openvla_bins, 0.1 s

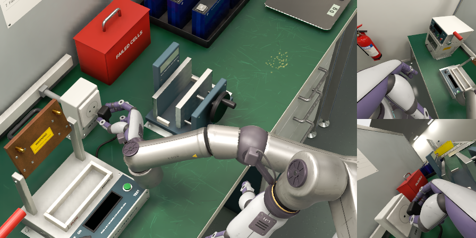R -204 -14 1663, -82 -23 52, 51 -71 48, 29, tips 14 29 136, 25 75 138, 5 74 137, -11 28 71. L 99 183 1126, -19 1 98, 51 -85 11, 106, tips 17 12 136, 28 -115 137, 5 -116 138, -18 -116 134. Camera 2227, -1 -62 -79

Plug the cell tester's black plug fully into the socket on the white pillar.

127 127 129 128 128 128 35 128 128 128 128 128 128 128 128 128 128 128 128 128 128 128 128 128 128 255 128 128 128 128 128 128 128 128 128 128 128 128
